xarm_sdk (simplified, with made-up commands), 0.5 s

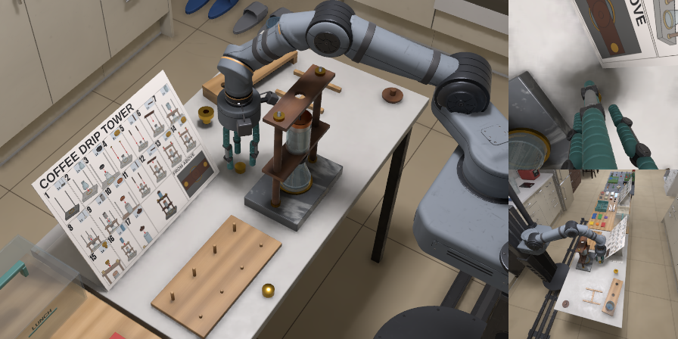R 635 65 45, 0 1 -100, 96 27 0, 48. Base. Camera -72 1065 1369, 37 -56 -74, -83 -55 0
arm.set_servo_cartesian([635.4, 65.1, 45.2, -179.9, -0.4, 105.7])
arm.set_gripper_position(319)
base.move(0.0, 0.0, 0.0)

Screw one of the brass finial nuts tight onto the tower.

arm.set_servo_cartesian([635.5, 64.3, 13.7, -180.0, -0.4, 105.7])
